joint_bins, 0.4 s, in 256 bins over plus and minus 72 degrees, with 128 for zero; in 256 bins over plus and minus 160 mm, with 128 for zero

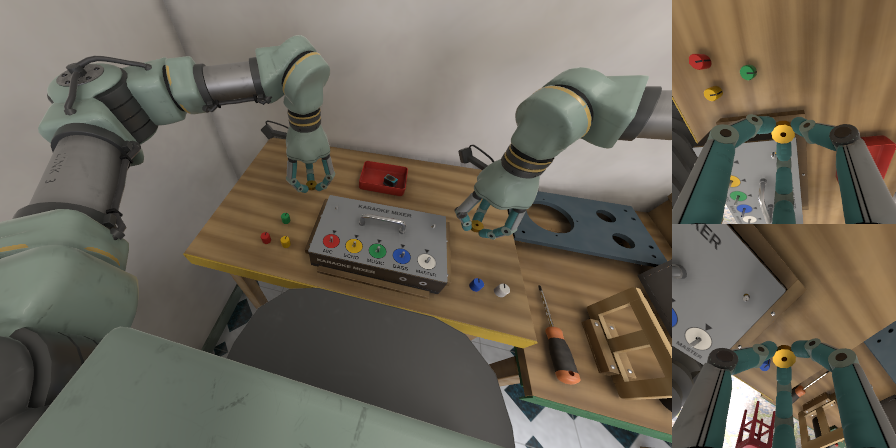R joints 114 37 -115 110 -101 89 -66, 465 -182 100, 0 0 -100, 28 -96 0, 20, tips 0 -17 146, 16 9 146, -16 9 146. L joints 96 38 -90 102 -122 113 50, 498 184 100, 0 1 -100, 92 40 0, 20, tips 0 17 146, 16 -10 146, -16 -9 146. Torso joints 265. Base. Camera 98 19 494, 60 16 -79, 25 -97 0

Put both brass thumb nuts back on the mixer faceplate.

125 114 133 122 130 128 136 9 128 128 128 128 128 128 128 128 128 127 118 131 133 127 130 143 10 128 128 128 128 128 128 128 128 128 128 128 128 128
